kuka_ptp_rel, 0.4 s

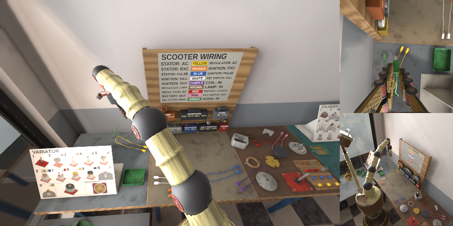R joints -25 47 0 45 -10 94 121, 732 267 318, -3 -21 -98, -99 12 0, 11. Torso joints 212. Base. Camera 63 173 863, 73 -21 -65, -27 -96 0

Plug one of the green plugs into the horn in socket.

PTP_REL {A1 -0.75, A2 -7.05, A3 -1.38, A4 2.87, A5 -0.36, A6 4.37, A7 -7.55}
GRIP(0.0)
